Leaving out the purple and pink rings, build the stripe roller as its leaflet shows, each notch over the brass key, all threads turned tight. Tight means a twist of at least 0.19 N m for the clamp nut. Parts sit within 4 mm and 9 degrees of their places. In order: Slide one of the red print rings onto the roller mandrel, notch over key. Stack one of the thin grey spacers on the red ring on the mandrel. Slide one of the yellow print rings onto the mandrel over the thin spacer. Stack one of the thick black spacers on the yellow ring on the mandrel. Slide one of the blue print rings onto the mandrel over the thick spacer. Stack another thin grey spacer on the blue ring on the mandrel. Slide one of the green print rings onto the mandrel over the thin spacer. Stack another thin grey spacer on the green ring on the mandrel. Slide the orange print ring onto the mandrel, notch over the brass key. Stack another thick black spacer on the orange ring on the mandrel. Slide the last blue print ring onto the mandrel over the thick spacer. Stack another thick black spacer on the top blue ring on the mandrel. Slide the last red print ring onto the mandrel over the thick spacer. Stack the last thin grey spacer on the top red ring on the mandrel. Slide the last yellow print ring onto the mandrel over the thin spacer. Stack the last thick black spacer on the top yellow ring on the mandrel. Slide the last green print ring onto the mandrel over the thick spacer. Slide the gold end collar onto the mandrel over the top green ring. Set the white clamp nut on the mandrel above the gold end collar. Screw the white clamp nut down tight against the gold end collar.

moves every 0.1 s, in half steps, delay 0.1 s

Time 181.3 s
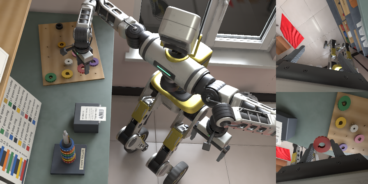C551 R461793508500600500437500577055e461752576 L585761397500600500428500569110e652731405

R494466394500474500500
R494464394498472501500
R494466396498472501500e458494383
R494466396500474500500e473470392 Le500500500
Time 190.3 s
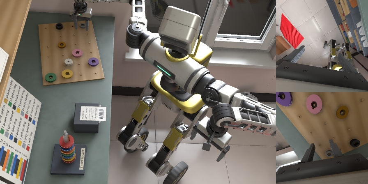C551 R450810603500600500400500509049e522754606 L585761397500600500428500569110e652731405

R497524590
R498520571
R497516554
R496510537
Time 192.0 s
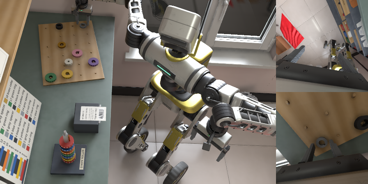C551 R448824626500600500400500508049e517760606 L585761397500600500428500569110e652731405

hold
R500502500
hold
R500500500500500500460
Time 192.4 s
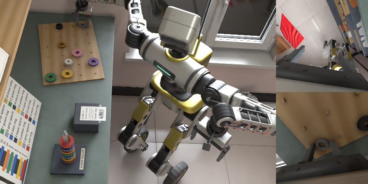C551 R448826626500600500400500508049e516761606 L585761397500600500428500569110e652731406

R500500500500500500460
R500500500500500500462
hold
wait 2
R501476497
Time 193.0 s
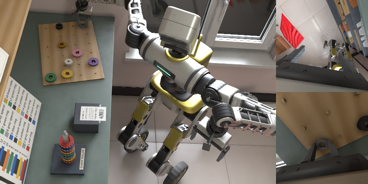C551 R448827626500600500400500508039e516761606 L585761397500600500428500569110e652731406

R500452489500504500500
R501438462500512500500
R501438432500522500500e516482502
R503448410499530498500
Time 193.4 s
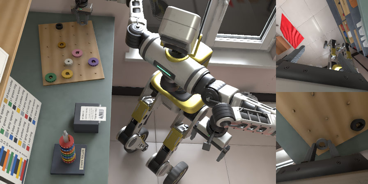C551 R448817621500600500401500514039e518757606 L585761397500600500428500569110e652731406

R504462398499532498500
R504472392500534500500
R503474390500536500500e494494501
R503474390498536501500e485498500
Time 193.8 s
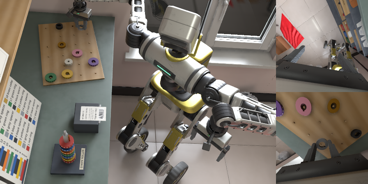C551 R449808599500600501407500538039e521754606 L585761397500600500428500569110e652731405

R503472390498534501500e473500498
R504472392497536499500e470496500
R504474392497536499500e455496497
R504474392500536500500e446496495
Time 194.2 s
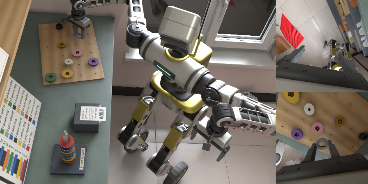C551 R450802573500600500422500563039e514753606 L585761397500600500428500569110e652731405

R503474390500536500500e436498493
R503474390498536501500
R504474392498536501500
R504472392500536500500
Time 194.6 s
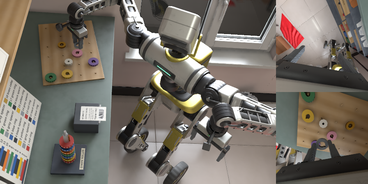C551 R451797553500600500438499578039e503752604 L585761397500600500428500569110e652731406

R503472390499536498500
R503474390499536498500
R504474392498536501500
R504474392498536501500
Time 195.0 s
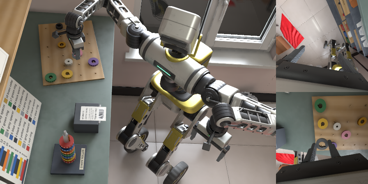C551 R451791529500600501460499592039e482750596 L585761397500600500428500569110e652731406

R502472393500536500500
R502474393500536500500
R503474390500536500500
R503472390498534501500e434494393
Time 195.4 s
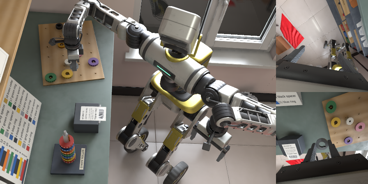C551 R452785507500600501485499599039e462751578 L585761397500600500428500569110e652731406

R503472390498534501500e445486388
R504474392500536500500
R505474391500536500500e468476390
R505472391498534501500e481458395
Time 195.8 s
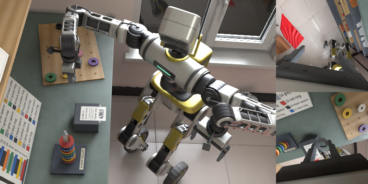C551 R453780483501600501511499599039e449749554 L585761397500600500428500569110e652731406

R504472392498534501500e492448401
R504474392498536501500e502444403
R503474390498536501500e509452400
R503472390498534501500
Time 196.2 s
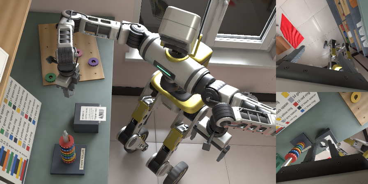C551 R454774460500600501536499593039e447739532 L585761397500600500428500569110e652731406

R502474393500534500500
R502476393500534500500
R504480392498532501500
R502486394498528501500
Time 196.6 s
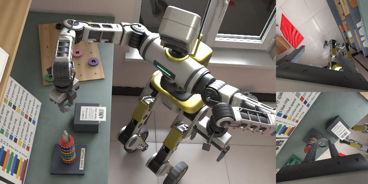C551 R454768437501600501558499581039e452733509 L585761397500600500428500569110e652731405

R502492403498524501500
R501500421498518501500
R501506441498512501500
R499508461
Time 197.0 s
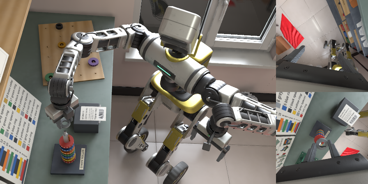C551 R455767418500600501571499571039e464730488 L585761397500600500428500569110e652731405

R499506477500504500500
R500504485
R501502491
R500502496
